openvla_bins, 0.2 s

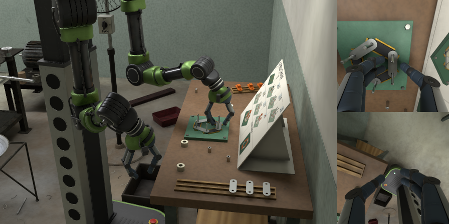R -80 181 1277, 3 90 44, -94 17 -29, 33, tips 0 -26 145, 12 24 146, -12 24 146. L 205 37 1682, 2 90 44, 96 10 -26, 32, tips 0 25 146, 12 -25 147, -12 -23 147. Base. Camera 820, -3 -90 -44

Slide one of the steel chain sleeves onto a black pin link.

128 128 128 128 128 128 65 128 128 128 128 128 128 128 128 128 127 114 120 128 128 128 67 128 128 128 128 128 128 128 128 128 128 128 128
